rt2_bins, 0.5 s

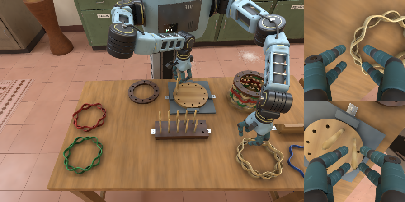R 235 -6 99, 0 1 -100, -96 -27 -1, 19, tips 19 -18 131, 19 18 131, -19 16 131, -19 -16 131. L 612 165 77, 0 0 -100, 95 32 0, 31, tips 19 24 131, 19 -23 131, -19 -23 131, -19 23 131. Base. Camera 894 -263 742, -64 9 -76, 20 98 -5

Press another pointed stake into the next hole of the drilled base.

0 187 129 172 128 129 137 211 128 128 128 128 128 128 128 129 128 128 128 128 128 128 128 128 128 128 183 128 128 128 128 128 128 128 128 128 128 128 128 128 128 128
